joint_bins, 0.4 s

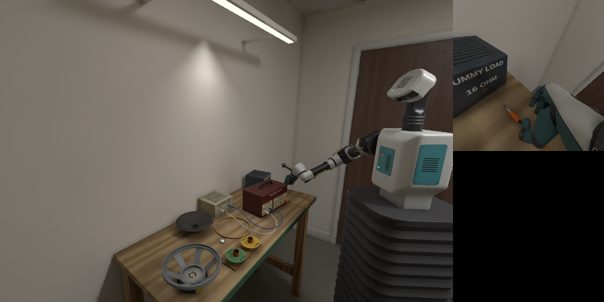R joints -30 65 98 14 -67 139, 321 -631 51, 37 -7 -93, -21 -98 0, 14, tips 17 26 107, 17 67 108, 7 43 74, -10 40 66, -22 39 59. Torso joints 439. Base. Camera 681 849 646, 5 -98 -22, -100 -5 0

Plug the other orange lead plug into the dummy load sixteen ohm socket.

173 80 97 101 128 79 37 128 128 128 128 128 128 128 128 128 128 128 128 128 128 128 128 128 128 128
